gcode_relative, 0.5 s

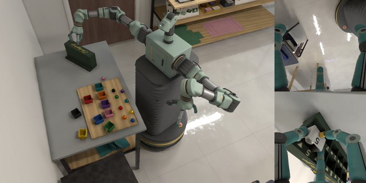R 385 -715 106, 42 10 -90, -63 74 -21, 44, tips 0 -37 147, 18 10 144, -27 17 147. L 299 426 310, 0 0 -100, 0 -100 0, 142, tips 0 82 147, 71 -41 147, -71 -41 147. Base. Camera 974 855 1467, -39 -48 -79, -78 62 1

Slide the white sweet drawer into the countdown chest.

T1 G91 G1 X-0.2 Y0.4 Z-0.5 A0.1 B-0.3 C-0.1 S29.5
T1 M100 (thumb) 0.0 -5.3 1.3
T1 M100 (middle) -4.6 7.3 2.6
